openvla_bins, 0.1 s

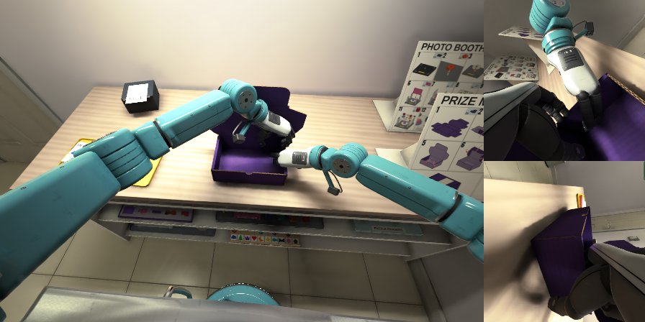R 140 -5 666, -3 -4 100, -99 -10 -4, 24, tips 15 27 125, 21 67 126, 4 66 125. L 100 -54 630, 2 43 90, -100 2 1, 49, tips 15 -15 125, 21 -78 125, 4 -79 126. Base. Head 5 54. Camera 564, 0 -58 -81

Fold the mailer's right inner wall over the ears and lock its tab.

128 128 128 128 128 128 64 128 128 128 128 128 128 128 128 128 128 126 125 128 128 128 132 128 128 128 128 128 128 128 128 128 128 128 128 128 128
